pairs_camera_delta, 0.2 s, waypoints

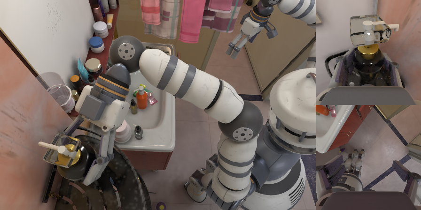R 343 -234 792, -4 48 88, 77 -54 33, 120. L -156 113 371, -43 90 4, -88 -43 18, 69. Camera 897, 4 -48 -88

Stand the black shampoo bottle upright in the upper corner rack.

R: position x=+1 y=+0 z=+0 grip=+1 | L: position x=+1 y=+1 z=+1 rotation rx=-0.1 ry=-0.1 rz=+0.0 grip=+27
